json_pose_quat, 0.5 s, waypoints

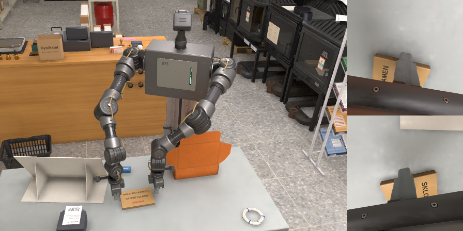R 579 -207 858, -6 -1 -100, -89 -45 5, 0. L 485 -18 859, -5 -4 -100, 89 44 -6, 0. Base. Camera 1811 289 2162, -84 -15 -52, -20 98 4
{"right": {"position": [0.579, -0.207, 0.858], "rotation": [0.018, 0.851, -0.525, -0.023], "gripper": 0.000}, "left": {"position": [0.485, -0.018, 0.859], "rotation": [0.010, -0.526, -0.850, 0.028], "gripper": 0.000}, "base": [0.000, 0.000, 0.000]}

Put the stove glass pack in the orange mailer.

{"right": {"position": [0.573, -0.195, 0.834], "rotation": [0.017, 0.851, -0.525, -0.021]}, "left": {"position": [0.491, -0.030, 0.834], "rotation": [0.008, -0.526, -0.850, 0.027]}}
